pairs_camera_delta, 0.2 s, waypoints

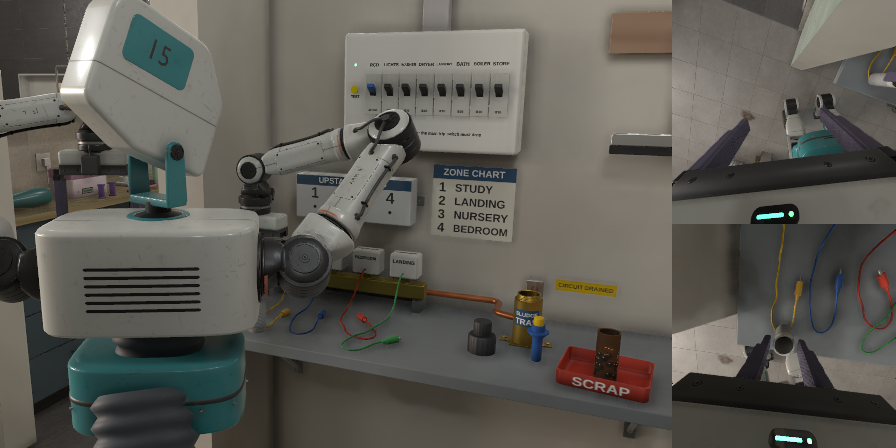R -170 139 1319, -1 98 21, 93 9 -36, 48. L -478 16 1251, -1 98 20, 100 -1 8, 128. Base. Camera 501, 1 -98 -20

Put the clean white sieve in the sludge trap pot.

R: position x=+10 y=-29 z=-6 rotation rx=-0.1 ry=+0.3 rz=+0.1 grip=-20 | L: position x=+0 y=-1 z=+0 | base forward=-1 left=+0 turn_left=+0.0
